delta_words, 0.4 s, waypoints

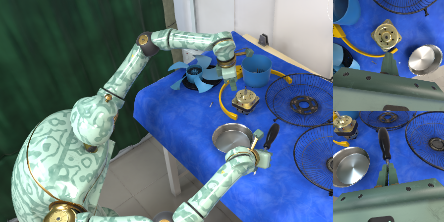R 191 1172 951, 45 62 64, 87 -13 -48, 5. L 125 1117 1235, 17 98 0, -4 0 -100, 0. Camera 1253, -8 70 71, 99 12 0

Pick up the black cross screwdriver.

R left 34 up 10 near 5 tipaway 5 ccw 4 tipright 2 close 5 L up 3 tipaway 0 open 39
